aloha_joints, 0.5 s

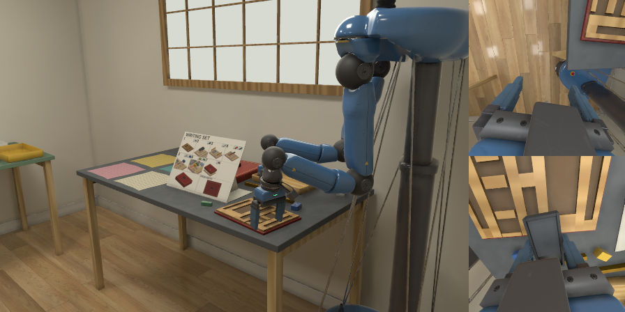R joints -28 12 92 0 -105 -45, 454 -13 72, -1 0 -100, 96 -28 0, 58. L joints 43 -12 128 9 -113 -67, 305 376 123, 14 -8 -99, -47 -88 1, 94. Torso joints 738. Base. Camera -161 1503 654, 45 -86 -25, -89 -46 -2
[0.742, -0.207, 2.227, 0.165, -1.967, -1.164, 1.00, -0.497, 0.203, 1.614, -0.001, -1.825, -0.790, 0.62, 0.738, 0.000, 0.000, 0.000]

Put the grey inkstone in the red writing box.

[0.744, -0.208, 2.228, 0.165, -1.967, -1.165, 1.00, -0.553, 0.454, 1.232, 0.005, -1.689, -0.647, 0.51, 0.738, 0.000, 0.000, 0.000]
